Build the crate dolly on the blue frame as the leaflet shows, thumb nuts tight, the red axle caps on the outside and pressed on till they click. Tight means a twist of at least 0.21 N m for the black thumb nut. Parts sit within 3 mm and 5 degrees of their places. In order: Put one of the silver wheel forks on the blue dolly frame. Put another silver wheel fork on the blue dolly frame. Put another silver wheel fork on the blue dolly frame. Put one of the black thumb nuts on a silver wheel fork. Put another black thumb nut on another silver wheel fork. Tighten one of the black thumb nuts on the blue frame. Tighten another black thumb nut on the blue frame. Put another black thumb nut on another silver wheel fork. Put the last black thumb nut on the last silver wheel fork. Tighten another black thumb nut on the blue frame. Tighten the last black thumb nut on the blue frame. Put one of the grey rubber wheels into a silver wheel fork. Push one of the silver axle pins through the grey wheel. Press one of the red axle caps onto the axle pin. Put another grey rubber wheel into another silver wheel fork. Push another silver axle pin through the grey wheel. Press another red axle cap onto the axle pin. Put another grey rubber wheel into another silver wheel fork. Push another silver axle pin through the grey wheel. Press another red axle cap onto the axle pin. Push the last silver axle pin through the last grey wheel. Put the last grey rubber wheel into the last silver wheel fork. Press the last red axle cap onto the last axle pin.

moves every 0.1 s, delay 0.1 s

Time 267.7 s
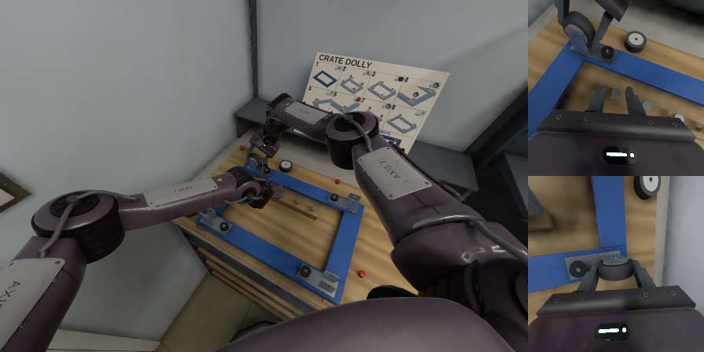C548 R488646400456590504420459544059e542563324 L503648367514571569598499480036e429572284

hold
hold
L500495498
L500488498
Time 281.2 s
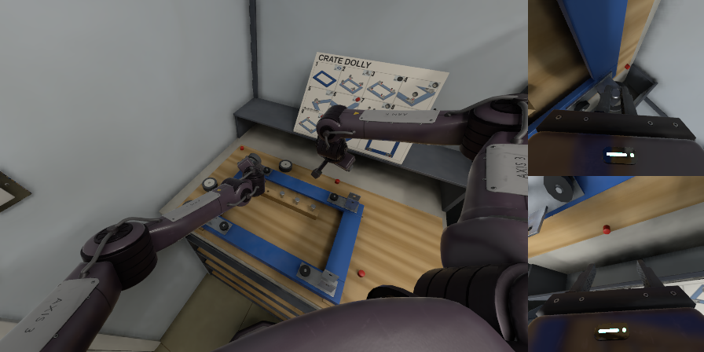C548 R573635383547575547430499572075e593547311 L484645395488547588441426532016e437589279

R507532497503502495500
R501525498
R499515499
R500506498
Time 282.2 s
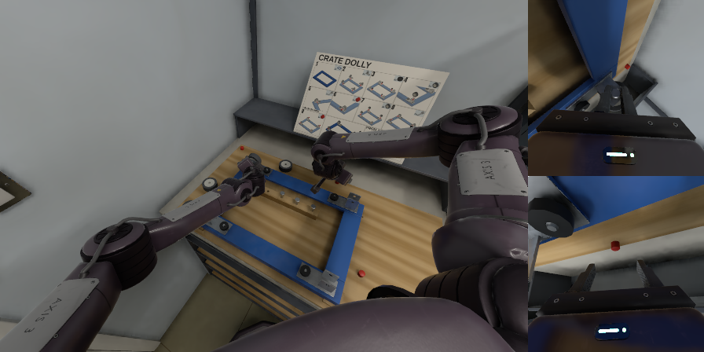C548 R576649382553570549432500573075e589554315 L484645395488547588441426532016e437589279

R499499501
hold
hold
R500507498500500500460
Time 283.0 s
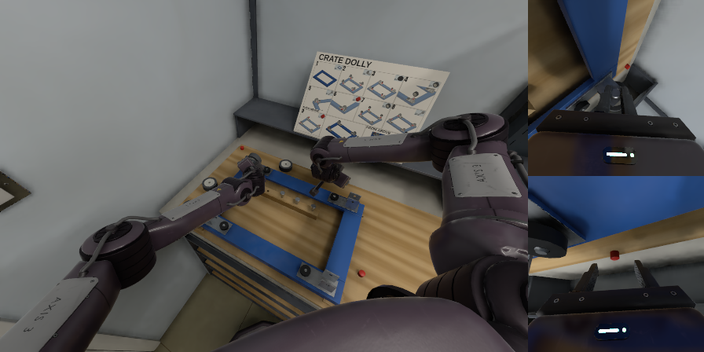C548 R576655383553570548432500574059e588558315 L484645394488547588441426532016e437589280

R499511498
R499506499
hold
hold
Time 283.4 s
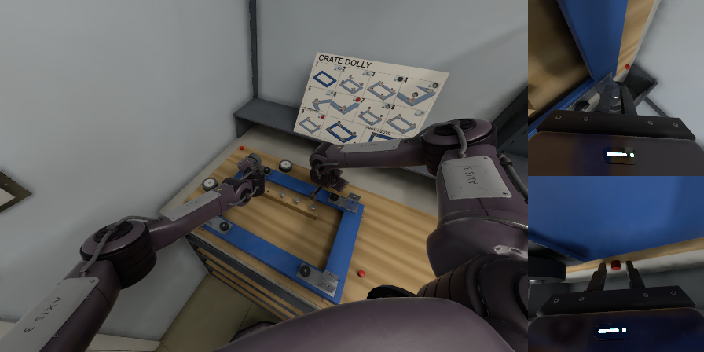C548 R576659383553569549432500573035e586561316 L484645395488547588441426532016e437588280

hold
R500498499500500500464
hold
hold
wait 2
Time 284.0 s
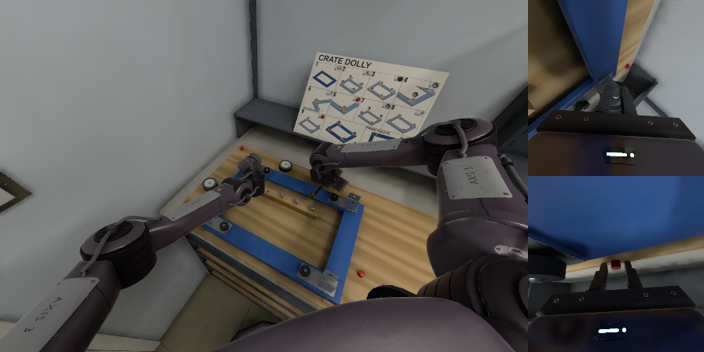C548 R576659383553569549432500573023e586560316 L484645395488547588441426532016e437588280

hold
R499494499
R499485499
R497478498500501506500
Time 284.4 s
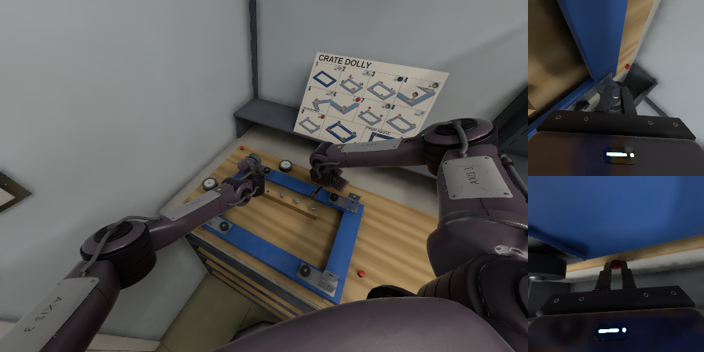C548 R576658383553569549432500573016e587560316 L484645395488547588441426532016e437588280

R493476497499503515500
R485479496499504523500 L500498499
R476486494498505529500
R471492493496506531500
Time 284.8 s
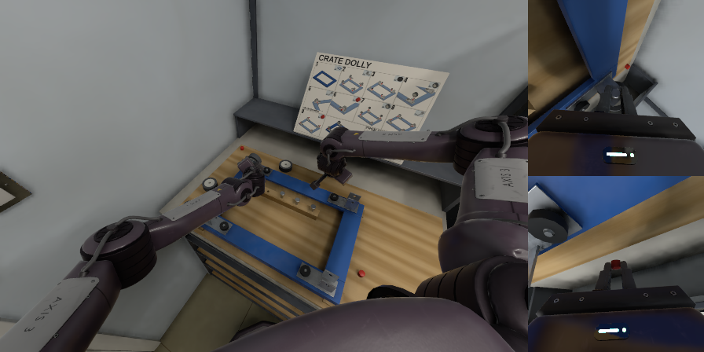C548 R572649382539579547436487576016e597555309 L484645395488547588441426532016e437588280

R468495493494507532500
R467497493492508532500
R467498493490508531500
R467498492488508530500
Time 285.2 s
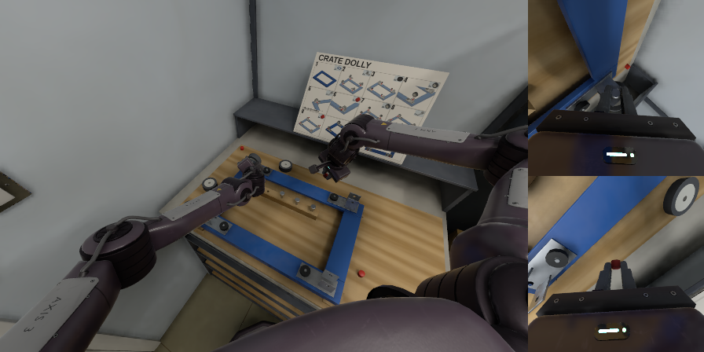C548 R559646379502593537457467584016e605556301 L484645394488547588441426532016e436588280

R467498492486508529500e498501501
R467498492485508528500
R468497493484508528500
R471498492482507526500
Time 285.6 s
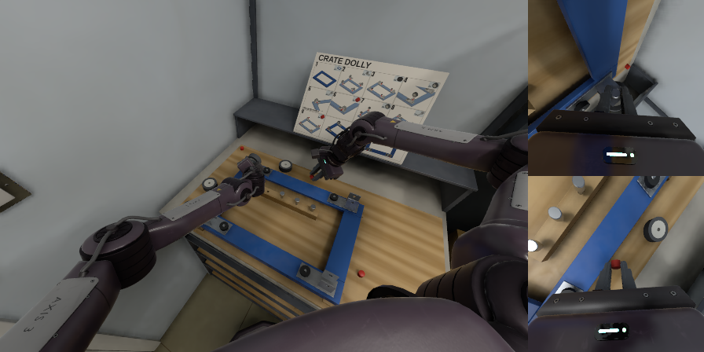C548 R545646377465591521482472594016e605557301 L484645394488547588441426532016e436588280

R476499493482506523500
R481499495485504518500
R489498496489503513500
R495499497493502508500
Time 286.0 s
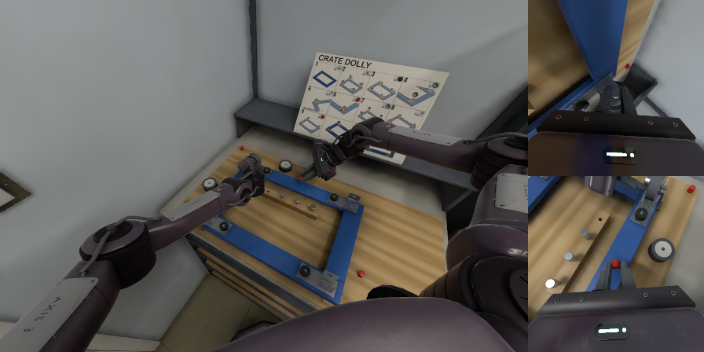C548 R534645374436577503497493600016e602561304 L484645394488547588441426532016e436588279

R498499498497501504500
hold
hold
hold
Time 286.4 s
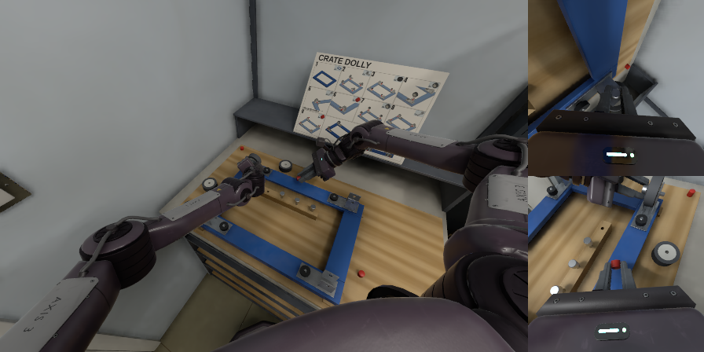C548 R533645374430572500499500600016e601563304 L484645394488547588441426532016e436588279

R500505499
R499511499
R499513498
R499511498500500499500
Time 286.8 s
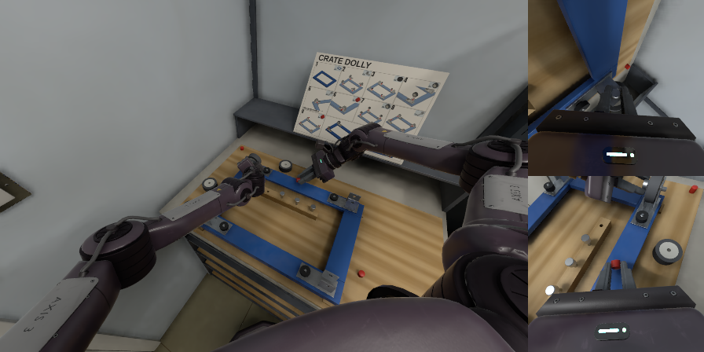C548 R533648374430572500499500600016e600563305 L484645394488547588441426532016e436588279

R500509499
R500508499
R499505498
hold
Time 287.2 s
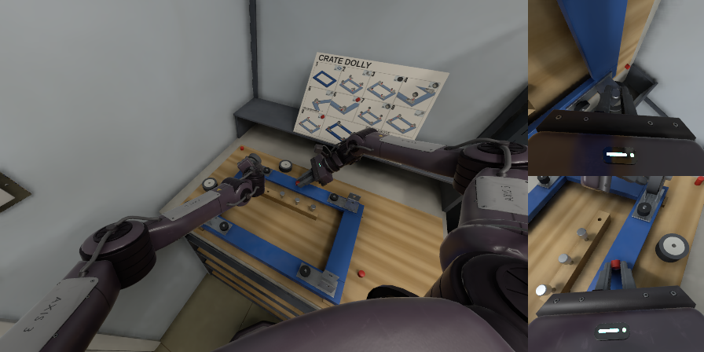C548 R533653374431572500499500600016e599565306 L484645394488547588441426532016e436588279

hold
R499500498500499500510
R499500498500499500507
hold
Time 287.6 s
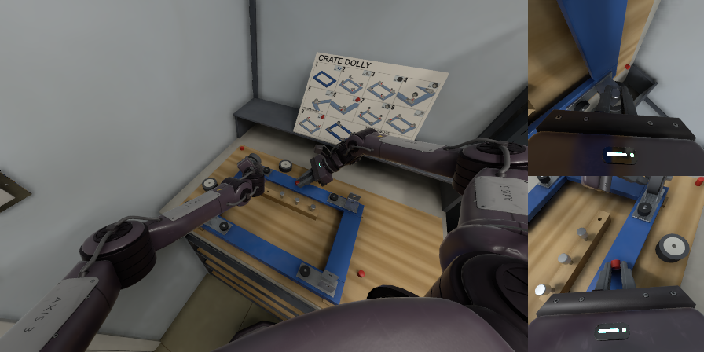C548 R533653374431572499499500600016e599565306 L484645394488547588441426532016e436588280

hold
hold
hold
R500499499500500496500
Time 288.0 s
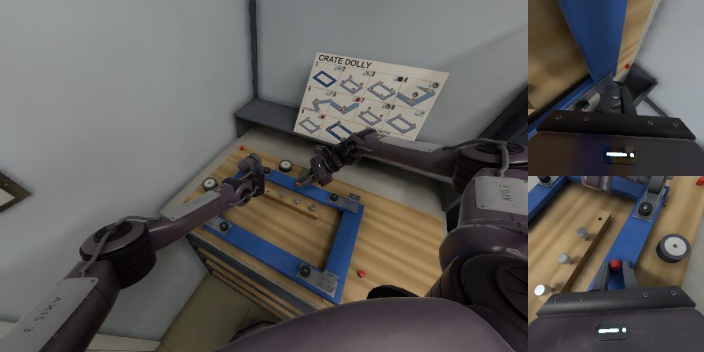C548 R533653374431572499498500600023e599566306 L484645394488547588441426532016e436588279

R500499499500500490500
R500499499500500486500
R499500499500500484500
R499500499501500483500e486489512
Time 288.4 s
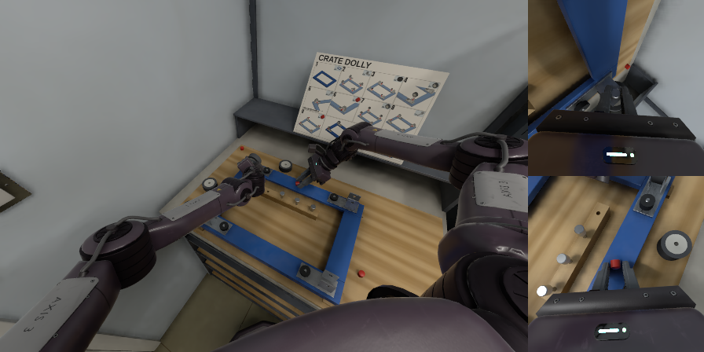C548 R533653374443582499499500600023e597563308 L484645394488547588441426532016e436588279

R500499499501500484500
R501499499500500484500
R501500498500500484500
R500500499500500484500
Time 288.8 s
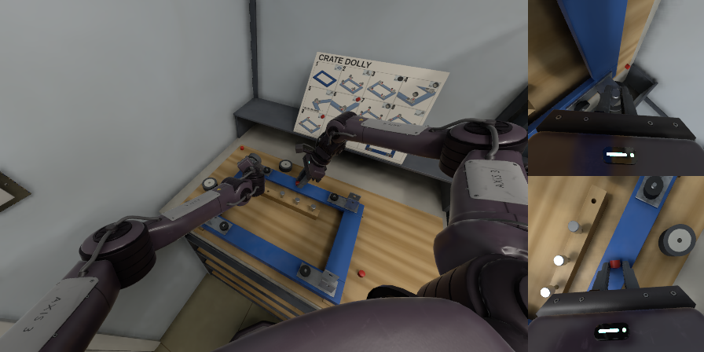C548 R533653374465594499499500600023e592559312 L484645394488547588441426532016e436588280

R500500498500500484500
R500500499501500484500
R501500499501500484500
R501499499500500487500
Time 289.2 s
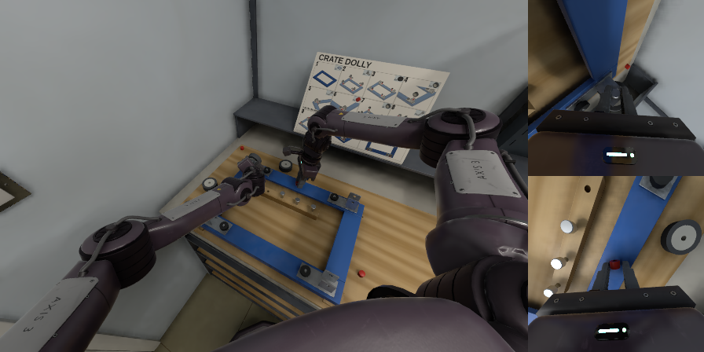C548 R534654374488599500499500600023e584556317 L484645394488547588441426532016e436588279

R500499498
hold
hold
hold
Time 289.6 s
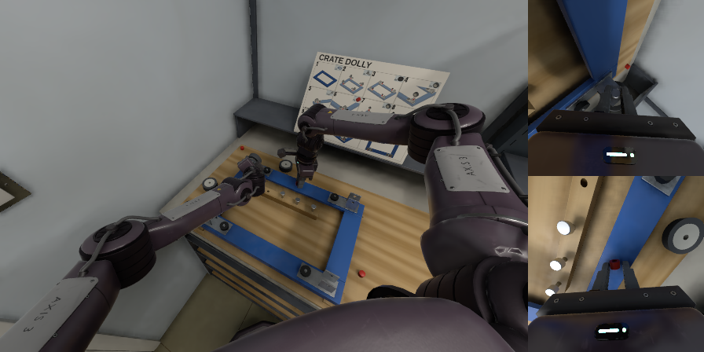C548 R534654374497600500499500600023e579555320 L484645394488547588441426532016e437588279

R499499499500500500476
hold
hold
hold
